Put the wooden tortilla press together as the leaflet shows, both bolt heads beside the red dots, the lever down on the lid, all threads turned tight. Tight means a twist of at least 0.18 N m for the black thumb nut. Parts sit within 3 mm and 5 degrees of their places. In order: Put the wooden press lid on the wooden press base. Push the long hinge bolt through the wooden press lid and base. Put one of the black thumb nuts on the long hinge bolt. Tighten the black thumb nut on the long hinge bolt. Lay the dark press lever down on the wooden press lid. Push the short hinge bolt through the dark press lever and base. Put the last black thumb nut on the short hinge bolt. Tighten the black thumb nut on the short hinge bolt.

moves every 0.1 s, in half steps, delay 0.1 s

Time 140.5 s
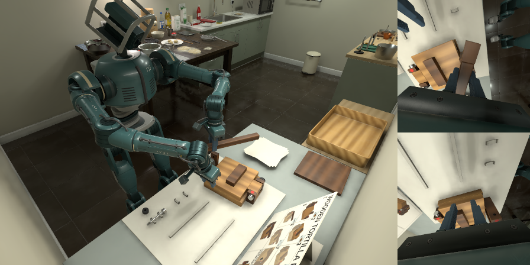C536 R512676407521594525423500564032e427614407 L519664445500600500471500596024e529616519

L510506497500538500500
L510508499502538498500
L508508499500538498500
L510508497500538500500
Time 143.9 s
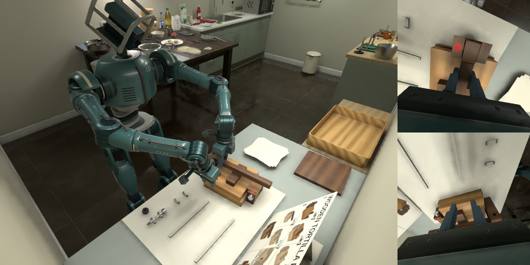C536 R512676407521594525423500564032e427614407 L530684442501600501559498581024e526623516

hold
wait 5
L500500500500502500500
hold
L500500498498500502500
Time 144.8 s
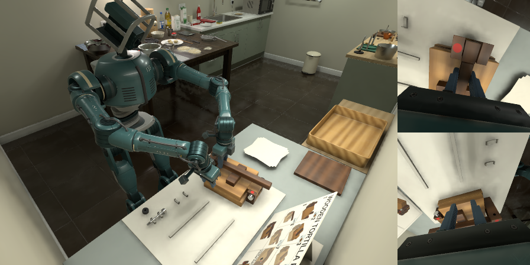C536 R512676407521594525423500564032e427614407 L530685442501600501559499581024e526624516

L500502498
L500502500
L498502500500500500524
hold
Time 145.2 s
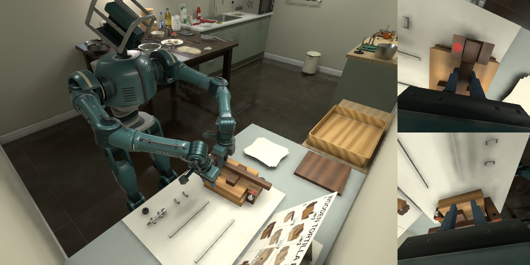C536 R512676407521594525423500564032e427614407 L530685441500600500559500581024e526624516

hold
L500502500
hold
hold
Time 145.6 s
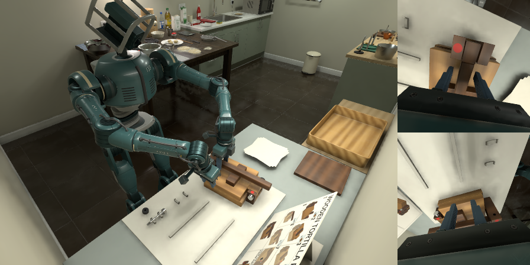C536 R512676407521594525423500564032e427614407 L530685441500600500559500581048e526624516

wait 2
L500490502
L500478502
L500462502502500500500
L500450500
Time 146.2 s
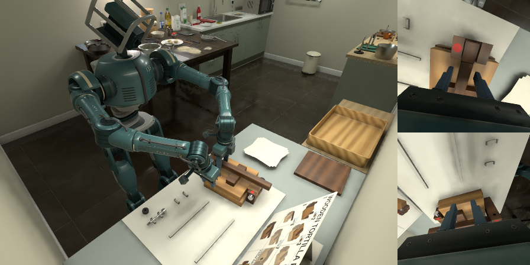C536 R512676407521594525423500564032e427614407 L530683442500600500559500581048e526623516

L500438500
L500434502
L500444502
L500460500
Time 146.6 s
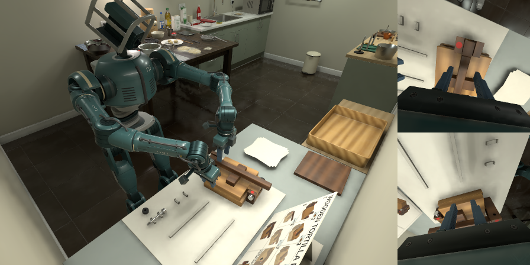C536 R512676407521594525423500564032e427614407 L530671442500600501559499581048e527617516

L500478500
hold
hold
hold
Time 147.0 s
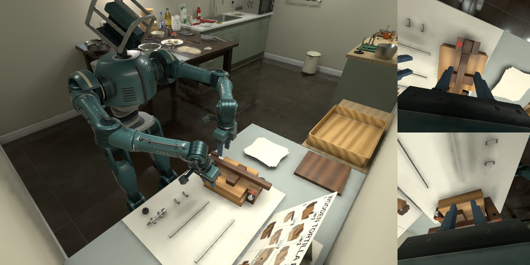C536 R512676407521594525423500564032e427614407 L530665442500600501559499581048e527614516

hold
hold
L500502500
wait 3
B500501497
B499505487
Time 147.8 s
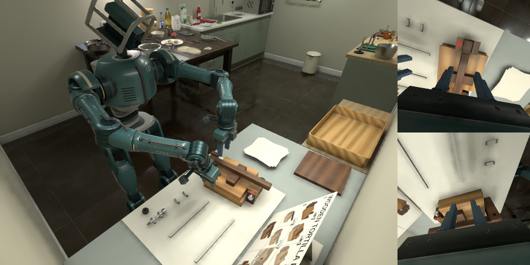C536 R512676407521594525423500564032e427614407 L530666442500600501559499581048e527614516

B498510472
B497515457
B496518445
B495521436
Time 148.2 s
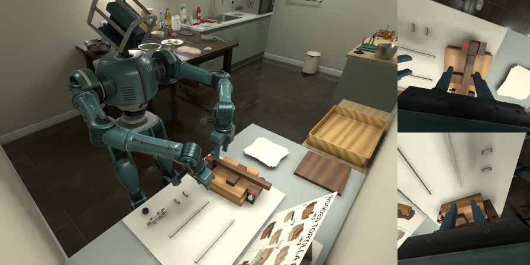C536 R506676403523594524428500570032e421614409 L525666436500600501565499576048e529614510

B494524430
B494525427
B495525427
B495524430
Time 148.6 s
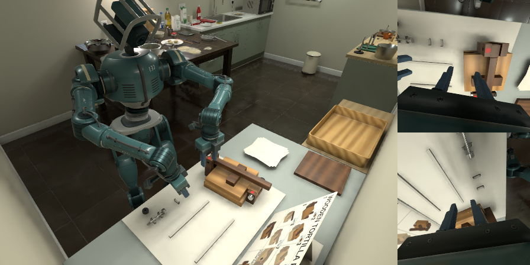C536 R485676395527594518444500583032e403614418 L511666424500600501579499561048e529614495

B495522436
B496518446
B497514457
B498509471
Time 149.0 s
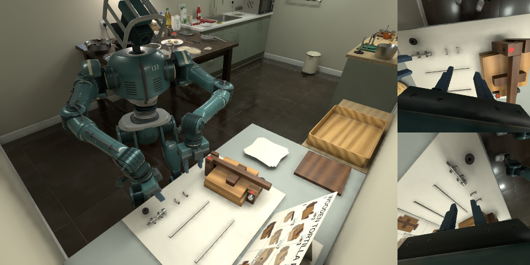C536 R464676391531594512462500593032e387614432 L495665414501600501590499544048e527614479

B498505486
hold
hold
hold
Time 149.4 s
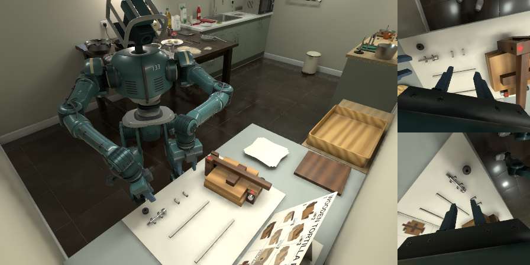C536 R459676391531594511466500594032e385614434 L492665412501600501592499540048e527614478

hold
hold
hold
R502502500500506500500 L515488504
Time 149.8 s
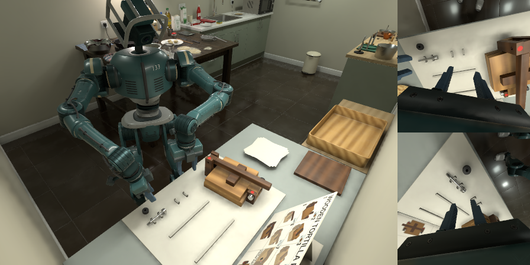C536 R459676391531594511466500594032e386614433 L492665412501600501592499540048e527614478

R502504500502514500500 L533474510
R504504502502526500500 L558458517
R506506501502534502500 L571448520
R506506501502536502500 L562452517
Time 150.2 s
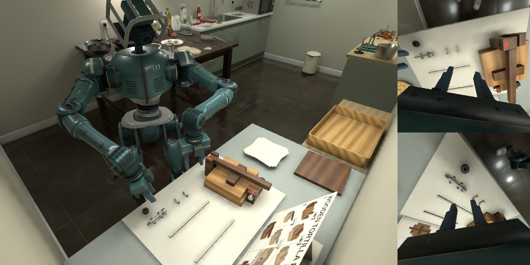C536 R460677391532594508479499598032e384614433 L501659415501600501592499540048e532612481

R506508501502538500500 L544468513
R506508501502538500500 L523484507
R506506501502538500500e494490499
R506506501502538500500
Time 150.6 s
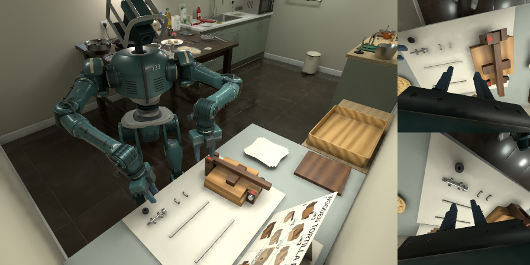C536 R462678392533594499511497599032e382612433 L508653418500600501592499540048e537609485

R506508501504538500500
R506508501504538500500
R506508501502538498500e500486500 Le500502500
R506506501502538498500
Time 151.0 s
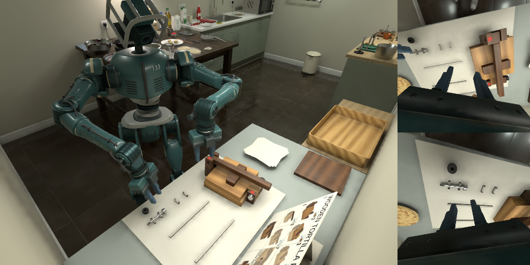C536 R463680392533594493535495594032e381611433 L508653418500600501592499540048e537609485

R506506501502538500500
R506508501502538500500
R504508504502538498503
R502508502502538498500
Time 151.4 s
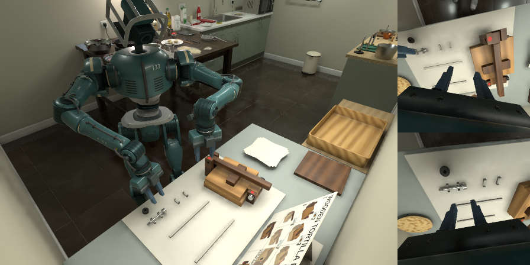C536 R464681392530594485560494580032e383609433 L508653418500600501592499540048e537609485

R504506502502538498500
R506506501502538498500e516484502
R506508501502538498500
R504508504502538498500
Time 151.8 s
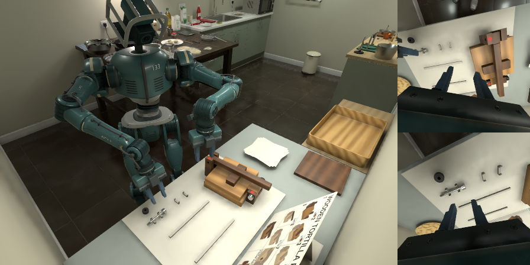C536 R465683393527594478579491560035e385607434 L508653418500600501592499540048e537609485

R502506502502538498500
R504506502500538498500
R504508502500538498500
R504508504502538498500
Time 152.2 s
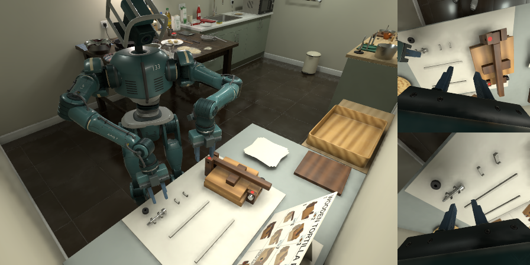C536 R466684393521594472593490536035e388605434 L508653418500600501592499540048e537609485

R504508504502538498500
R502508504500538498500e525492505
R504508504500538498500
R504506502500538498500
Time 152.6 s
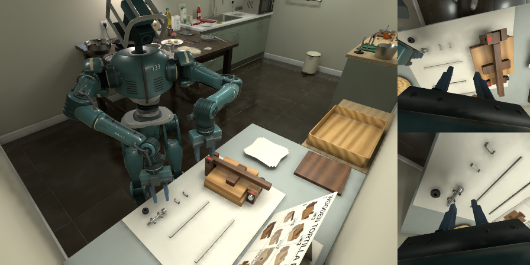C536 R467686394514593467599488508035e393605435 L508653418500600501592499540048e537609485

R502506504500538498500
R502506504500536498500
R504508504500536498500
R504508504500538498500
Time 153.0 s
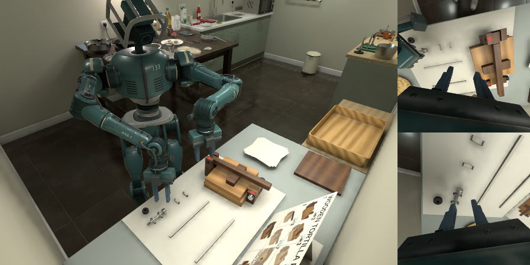C536 R468688395505593464596486477035e399606436 L508653418500600501592499540048e537609485

R502508504498538498500
R502508504498538498500e527506509
R502508504500538498500e529504511
R505506506500538498500
